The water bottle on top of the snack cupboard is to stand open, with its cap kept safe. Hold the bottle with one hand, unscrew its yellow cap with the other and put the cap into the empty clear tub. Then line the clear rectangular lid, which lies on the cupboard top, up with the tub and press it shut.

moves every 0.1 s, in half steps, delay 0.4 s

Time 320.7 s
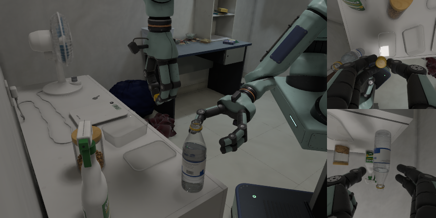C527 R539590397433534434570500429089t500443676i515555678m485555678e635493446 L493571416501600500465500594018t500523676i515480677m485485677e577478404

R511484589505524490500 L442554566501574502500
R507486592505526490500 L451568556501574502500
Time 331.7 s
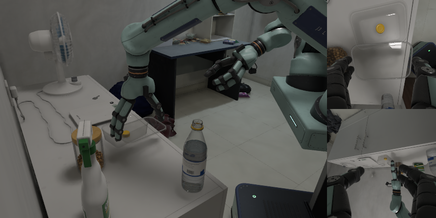C527 R550578471419557486517500401092t500442676i515556678m485556678e654464474 L476606433499600499575501566152t500594675i515411677m485411677e557502408

L478502524501496502500
hold
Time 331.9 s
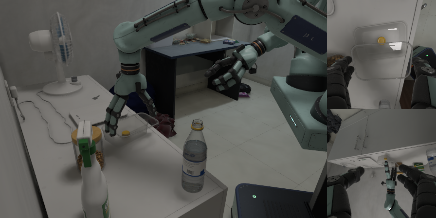C527 R550578471419557486517500401092t500442676i515556678m485556678e654464475 L471606439500600499573501569152t500594675i515411677m485411677e553510416

hold
hold
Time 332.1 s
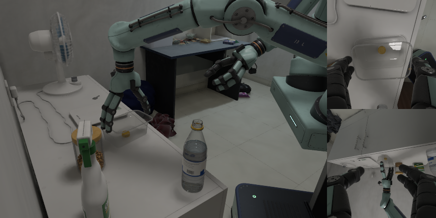C527 R550578471419557486517500401092t500442676i515556678m485556678e654464474 L467606444499600499571501571152t500594675i515411677m485411677e551516421

hold
L500502500
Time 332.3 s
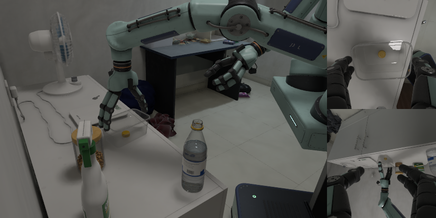C527 R550578471419557486517500401092t500442676i515556678m485556678e654464474 L466607445499600499570501571152t500594675i515411677m485411677e550518422

L497506499
L496510499
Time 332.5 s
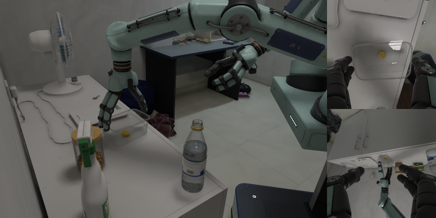C527 R550578471419557486517500401092t500442676i515556678m485556678e654464474 L466607445499600499570501571152t500594675i515411677m485411677e551518422

L496510499t500494502i500506502m500506502
L498508501500498500500
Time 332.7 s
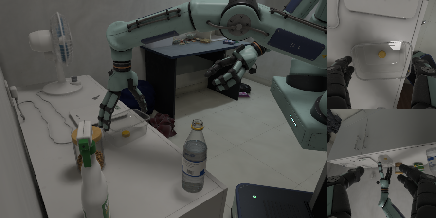C527 R550578471419557486517500401092t500442676i515556678m485556678e654464474 L466607445499600499570501571152t500594675i515411677m485411677e551518422

L498508501
L498510501
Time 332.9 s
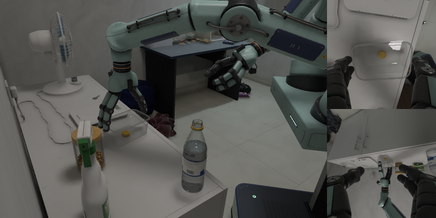C527 R550578471419557486517500401092t500442676i515556678m485556678e654464474 L466608445499600499570501571152t500594675i515411677m485411677e550519422

L498512501
L500510500
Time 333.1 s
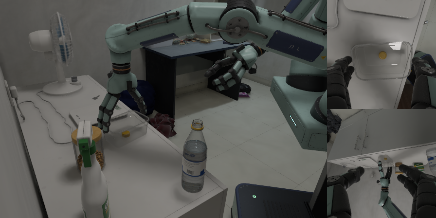C527 R550578471419557486517500401092t500442676i515556678m485556678e654464474 L465609445499600499570501572152t500594675i515411677m485411677e550520422

L500510500
L500508500
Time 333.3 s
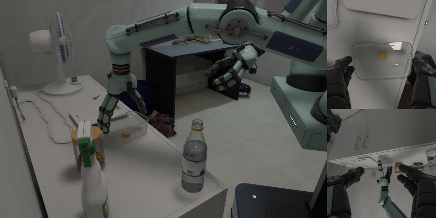C527 R550578471419557486517500401092t500442676i515556678m485556678e654464474 L465610445499600499569501572152t500594675i515411677m485411677e550521422

L500510500
L500510500
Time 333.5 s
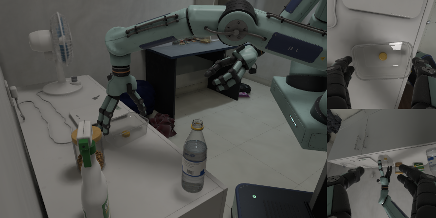C527 R550578471419557486517500401092t500442676i515556678m485556678e654464474 L465611445499600499569501572152t500594675i515411677m485411677e549522422

L500500500
L500498500
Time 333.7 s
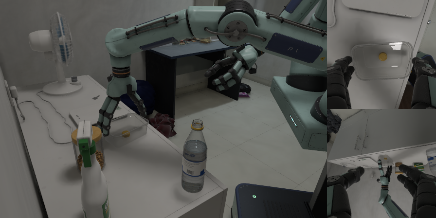C527 R550578471419557486517500401092t500442676i515556678m485556678e654464474 L465612445499600499569501572152t500594675i515411677m485411677e549522422

hold
hold
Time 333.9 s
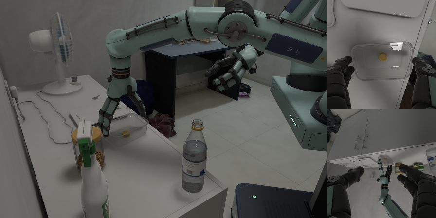C527 R550578471419557486517500401092t500442676i515556678m485556678e654464474 L465613445499600500569501572152t500595675i515411677m485411677e549522422

hold
hold
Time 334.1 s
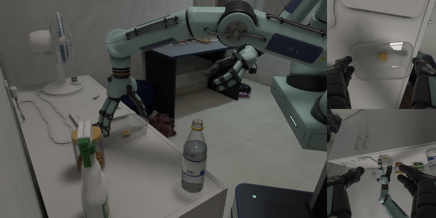C527 R550578471419557486517500401092t500442676i515556678m485556678e654464474 L465612445499600500570501572152t500594675i515411677m485411677e549522422

L500502500
L500504500t500487505i500511503m500511503
L500506500t500477507i500518505m500518505
L501506502t500468509i500525506m500525506
L501510502
L500512500t500468508i500525506m500525506
L500516500
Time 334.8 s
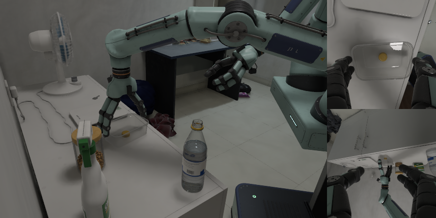C527 R550578471419557486517500401092t500442676i515556678m485556678e654464474 L465612445499600500569501572152t500593675i515412678m485412678e549522422

L500518500
L500520500
hold
L502520499
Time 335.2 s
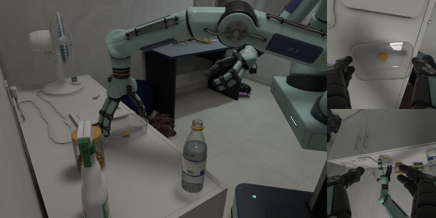C527 R550578471419557486517500401092t500442676i515556678m485556678e654464474 L465613445499600500569501572152t500593675i515412678m485412678e549523422

hold
L500512500
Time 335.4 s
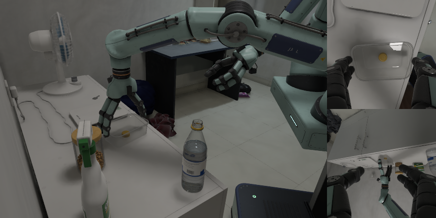C527 R550578471419557486517500401092t500442676i515556678m485556678e654464474 L465613445499600500569501572152t500593675i515412678m485412678e549523422

L500506500
L500506500
